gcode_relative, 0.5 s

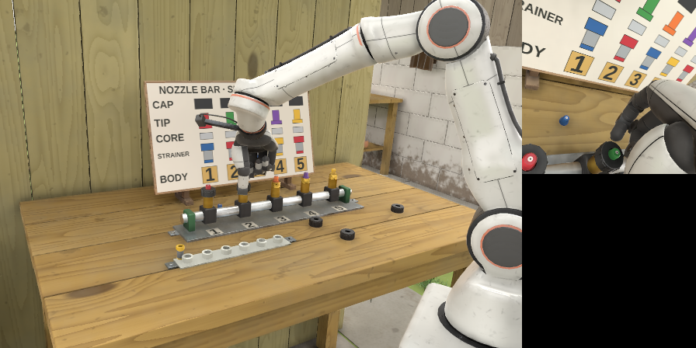R 664 -120 88, 1 -3 -100, 45 -89 3, 27, tips 23 32 154, 24 101 156, 9 61 99, -14 59 86, -31 57 78. Base. Camera 77 825 467, 48 -83 -29, -86 -51 5

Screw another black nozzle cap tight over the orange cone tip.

G91 G1 X-19.1 Y-5.8 Z44.1 A-0.1 B0.0 C4.5 S27.1
M100 (middle) 0.0 1.1 3.4
M100 (ring) 0.2 0.3 2.8
M100 (little) 1.1 -2.0 5.8
